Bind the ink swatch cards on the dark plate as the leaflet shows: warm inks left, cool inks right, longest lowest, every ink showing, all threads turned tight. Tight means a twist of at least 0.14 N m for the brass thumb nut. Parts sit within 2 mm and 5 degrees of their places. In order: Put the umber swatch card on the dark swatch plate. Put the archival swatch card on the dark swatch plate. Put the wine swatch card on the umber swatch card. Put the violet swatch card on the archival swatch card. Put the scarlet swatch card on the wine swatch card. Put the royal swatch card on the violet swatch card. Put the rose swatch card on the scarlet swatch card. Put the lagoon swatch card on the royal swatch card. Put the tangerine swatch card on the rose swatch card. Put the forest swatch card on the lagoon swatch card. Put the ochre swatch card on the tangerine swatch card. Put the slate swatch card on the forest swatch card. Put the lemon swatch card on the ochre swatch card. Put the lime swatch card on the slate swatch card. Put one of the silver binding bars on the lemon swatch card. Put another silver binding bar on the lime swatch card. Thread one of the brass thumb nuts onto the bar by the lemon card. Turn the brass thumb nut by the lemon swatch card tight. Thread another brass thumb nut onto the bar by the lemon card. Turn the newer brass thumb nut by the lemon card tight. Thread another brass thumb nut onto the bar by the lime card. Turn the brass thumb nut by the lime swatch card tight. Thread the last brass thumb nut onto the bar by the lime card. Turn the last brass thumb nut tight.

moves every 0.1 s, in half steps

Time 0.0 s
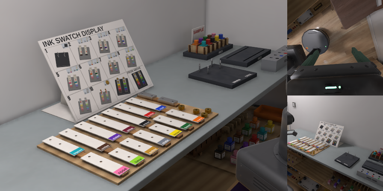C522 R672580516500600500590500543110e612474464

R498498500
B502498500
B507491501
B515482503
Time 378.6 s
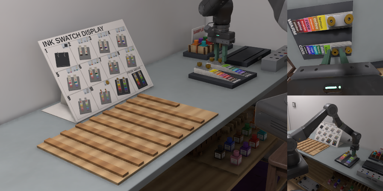C522 R580635661500600500423500564027e589514592

R500498498502396500500
R500498498500396500500
R500498498500404500500
R500498498500440500500
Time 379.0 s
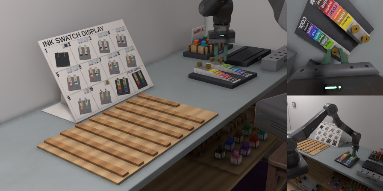C522 R580635661500600500400500494027e589514592

hold
hold
R500498498500500500500
hold
hold
R500498498500500500473
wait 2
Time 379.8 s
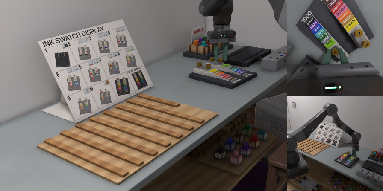C522 R580634661500600500401500484027e589514592

hold
hold
hold
R500498498500508500500
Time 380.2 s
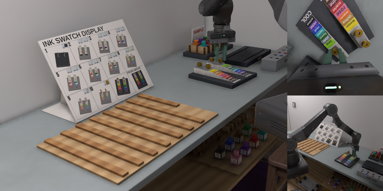C522 R580634661500600500401500484020e589514592

R500498498500544500500
R500498498500582500500
R500498498500600500500
R500500498500604500500
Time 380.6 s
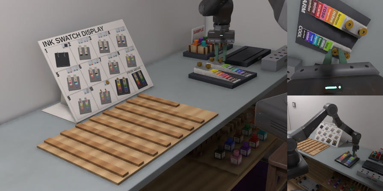C522 R580634661500600500406500534020e589514592

R500500498500604500500
R500500498500604500500
R500500498500604500500
R500500498500604500500
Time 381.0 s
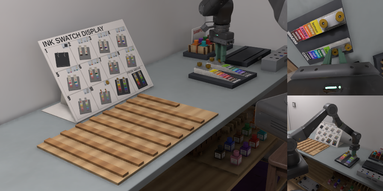C522 R580634661500600500449500586020e589514592

R500500498500604500500
R500500498500604500500
R500500498500604500500
R500500498500604500500
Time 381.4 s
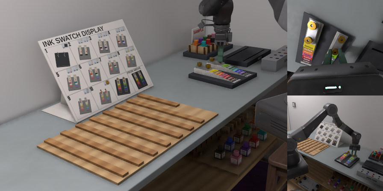C522 R580634661500600500524500597020e589514592

R500500498500604500500
R500500498500604500500
R500500498500604500500
R500500498500604500500
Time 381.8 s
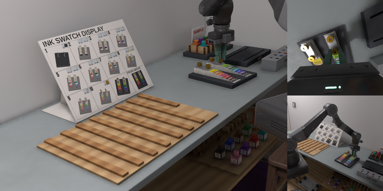C522 R580634661500600500585500552020e589514592

R500500498500604500500
R500500498500604500500
R500500498500604500500
R500500498500604500500
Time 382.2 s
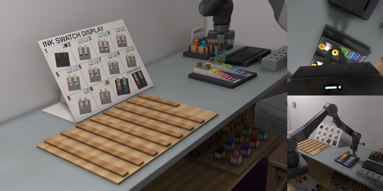C522 R580635661500600500597500478020e589514592

R500500498500604500500
R500500498500604500500
R500500498500604500500
R500500498500604500500
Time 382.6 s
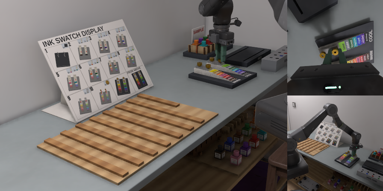C522 R580635661500600500545500411020e589514592

R500500498500604500500
R500500498500604500500
R500500498500604500500
R500500498500604500500
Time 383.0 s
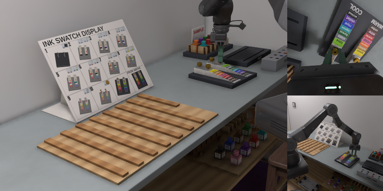C522 R580635661500600500469500405020e589514592

R500500498500604500500
R500500498500596500510
R500500498500560500507
R500500498500522500500
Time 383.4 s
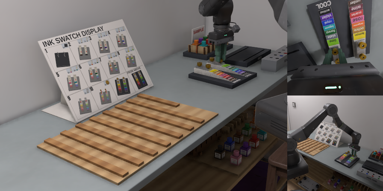C522 R580635661500600500418500442020e589514592

hold
hold
hold
R500498498502492500500
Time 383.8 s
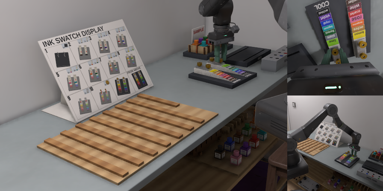C522 R580635661500600500417500444027e589514592

R500498498502454500500
R500498498500412500500
R498498500500392500500
R500498500500390500500
